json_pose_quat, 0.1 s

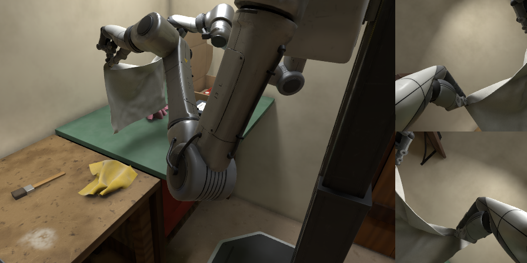R 560 -132 1138, 61 0 -79, 77 23 60, 0, tips 17 42 135, 18 56 136, 7 48 68, -11 46 61. L 564 147 1139, 61 -1 -79, -77 23 -60, 0, tips 17 -42 135, 18 -57 136, 7 -49 68, -11 -47 60. Base. Camera -27 700 1350, 41 -77 -50, -88 -48 3
{"right": {"position": [0.560, -0.132, 1.138], "rotation": [0.254, 0.588, 0.741, 0.202], "gripper": 0.000, "thumb": [0.017, 0.042, 0.135], "index": [0.018, 0.056, 0.136], "middle": [0.007, 0.048, 0.068], "ring": [-0.011, 0.046, 0.061]}, "left": {"position": [0.564, 0.147, 1.139], "rotation": [0.252, -0.587, 0.742, -0.204], "gripper": 0.000, "thumb": [0.017, -0.042, 0.135], "index": [0.018, -0.057, 0.136], "middle": [0.007, -0.049, 0.068], "ring": [-0.011, -0.047, 0.060]}, "base": [0.000, 0.000, 0.000]}

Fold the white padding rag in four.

{"right": {"position": [0.567, -0.133, 1.125], "rotation": [0.217, 0.597, 0.752, 0.174], "thumb": [0.021, 0.074, 0.121], "index": [0.024, 0.025, 0.121], "ring": [-0.011, 0.045, 0.061]}, "left": {"position": [0.570, 0.149, 1.126], "rotation": [0.215, -0.592, 0.756, -0.176], "thumb": [0.021, -0.074, 0.121], "index": [0.024, -0.027, 0.121], "middle": [0.007, -0.048, 0.068], "ring": [-0.011, -0.046, 0.060]}, "base": [0.000, 0.000, 0.001]}
